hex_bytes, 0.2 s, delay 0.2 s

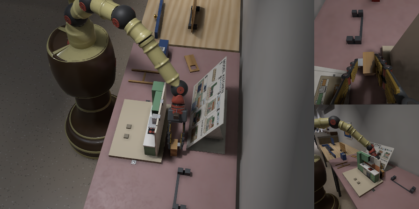R 56 1448 863, -7 77 -63, -99 0 11, 43. Base. Camera 1511, -2 79 61, 100 2 0

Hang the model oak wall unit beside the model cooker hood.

8887FC760800800800BA9800800800
